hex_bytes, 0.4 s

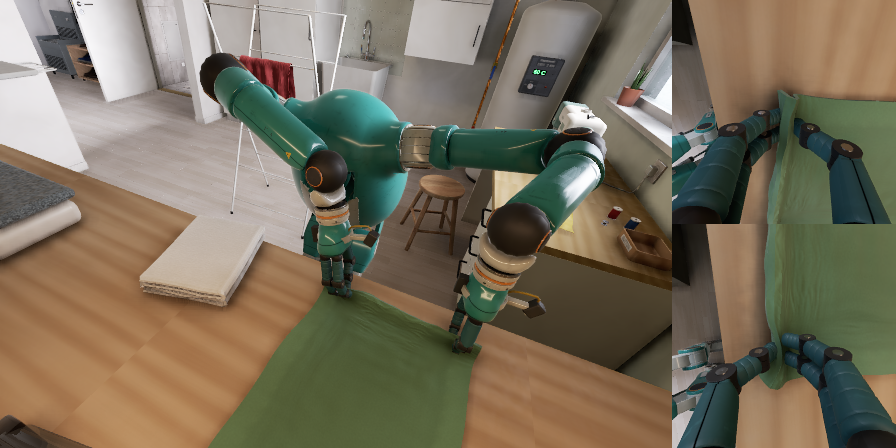R 52 457 403, 21 94 -25, -42 -14 -89, 1, tips 0 -13 146, 12 5 146, -12 4 146. L 255 461 306, -3 100 -6, -42 -7 -90, 2, tips 0 15 146, 12 -5 147, -12 -4 148. Camera 483, 5 60 80, 100 -8 0

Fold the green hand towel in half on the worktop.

84377772B8317F380FFFF80080080080080080080080080080576872A815806802FFF80078879B8008687B78008637B7
